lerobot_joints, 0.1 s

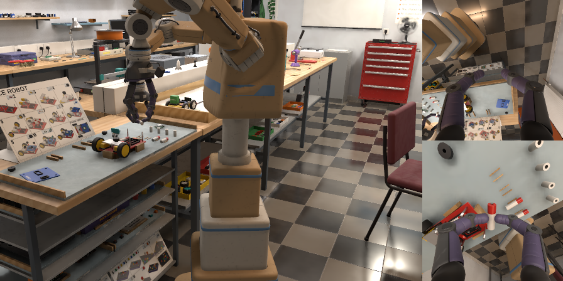R joints 97 38 -119 97 -65 4 -53, 385 -301 95, -3 1 -100, -93 -37 2, 8, tips 0 -14 130, 0 10 130. L joints 139 46 -121 128 -75 29 37, 308 308 301, 0 -1 -100, 63 78 0, 31, tips 0 24 146, 0 -23 147. Torso joints 610. Base. Camera 181 1412 588, -6 -95 -32, -100 6 2
{"right_j1.pos": 96.6, "right_j2.pos": 37.8, "right_j3.pos": -119.1, "right_j4.pos": 97.2, "right_j5.pos": -64.6, "right_j6.pos": 3.7, "right_j7.pos": -53.4, "right_grip.pos": 7, "right_thumb_x.pos": 0.0, "right_thumb_y.pos": -14.5, "right_thumb_z.pos": 129.8, "right_index_x.pos": 0.0, "right_index_y.pos": 10.5, "right_index_z.pos": 130.5, "left_j1.pos": 139.2, "left_j2.pos": 46.5, "left_j3.pos": -121.3, "left_j4.pos": 127.6, "left_j5.pos": -75.2, "left_j6.pos": 29.1, "left_j7.pos": 37.1, "left_grip.pos": 24, "left_thumb_x.pos": 0.0, "left_thumb_y.pos": 23.9, "left_thumb_z.pos": 145.8, "left_index_x.pos": 0.0, "left_index_y.pos": -23.3, "left_index_z.pos": 146.8, "t1.pos": 610.0, "forward.pos": 0.0, "left.pos": 0.0, "turn_left.pos": 0.0}

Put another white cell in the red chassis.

{"right_j1.pos": 97.7, "right_j2.pos": 34.6, "right_j3.pos": -120.9, "right_j4.pos": 98.2, "right_j5.pos": -63.0, "right_j6.pos": 1.4, "right_j7.pos": -68.9, "right_grip.pos": 0, "right_thumb_x.pos": 0.0, "right_thumb_y.pos": -10.2, "right_thumb_z.pos": 127.2, "right_index_x.pos": 0.0, "right_index_y.pos": 2.2, "right_index_z.pos": 126.0, "left_j1.pos": 139.2, "left_j2.pos": 46.5, "left_j3.pos": -121.3, "left_j4.pos": 127.6, "left_j5.pos": -75.2, "left_j6.pos": 29.1, "left_j7.pos": 37.1, "left_grip.pos": 25, "left_thumb_x.pos": 0.0, "left_thumb_y.pos": 23.9, "left_thumb_z.pos": 145.8, "left_index_x.pos": 0.0, "left_index_y.pos": -23.7, "left_index_z.pos": 147.0, "t1.pos": 610.0, "forward.pos": 0.0, "left.pos": 0.1, "turn_left.pos": 0.0}
